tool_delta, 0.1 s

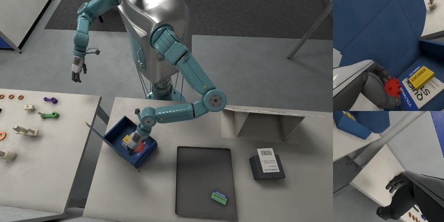R -552 834 659, -25 97 3, -32 -5 -95, 52, tips 15 13 124, 22 80 125, 4 80 126. L -187 869 233, -1 100 -2, 64 2 77, 48, tips 15 -11 124, 21 -73 125, 5 -75 126. Base. Camera 1791, -4 90 44, 100 5 0

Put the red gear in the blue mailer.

R500500500500500500499t500501500i500500500m500499500 L499498543500500500485t501479497i500511498m500510498 B500500500
